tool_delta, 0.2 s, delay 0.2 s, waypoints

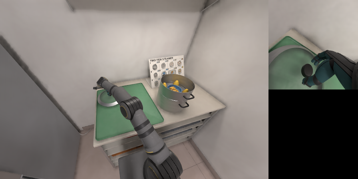R -222 549 605, 0 100 0, 7 0 100, 52, tips 12 7 105, 18 71 106, 3 72 105. Base. Camera 618, 0 65 76, 100 0 0

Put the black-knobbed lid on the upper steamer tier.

R501500516500500500501t500500500i500500500m500500500 B500500500
